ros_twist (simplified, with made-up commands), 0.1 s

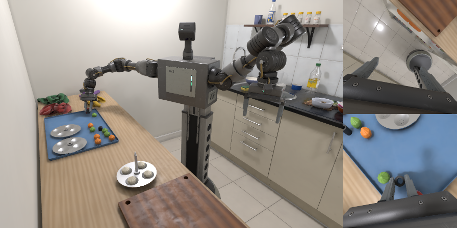R 344 -690 49, 42 27 -87, 54 -84 0, 26. L 388 527 320, 0 0 -100, 0 -100 0, 110. Base. Camera 1187 655 643, -76 -52 -39, -57 82 0

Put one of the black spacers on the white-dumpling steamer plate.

right_twist: {linear: {x: 0.060, y: 0.155, z: 0.129}, angular: {x: 0.00, y: 0.00, z: 0.00}}
right_gripper: {position: 0.020}
left_twist: {linear: {x: 0.000, y: 0.000, z: 0.000}, angular: {x: 0.00, y: 0.00, z: 0.00}}
left_gripper: {position: 0.110}
cmd_vel: {linear: {x: 0.000, y: 0.000}, angular: {z: 0.00}}
